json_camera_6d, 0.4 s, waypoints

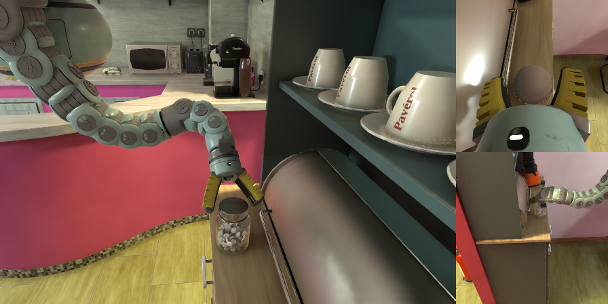R 12 112 582, 20 90 -39, -96 10 -25, 73. Camera 458, 2 -90 -43
{"arm": {"position": [0.012, 0.112, 0.582], "rotation": [0.182, -0.422, -0.888, -0.964, 0.103, -0.247], "gripper": 0.073}}

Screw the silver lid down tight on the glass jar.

{"arm": {"position": [0.013, 0.096, 0.573], "rotation": [0.251, -0.439, -0.863, -0.924, 0.156, -0.348], "gripper": 0.037}}
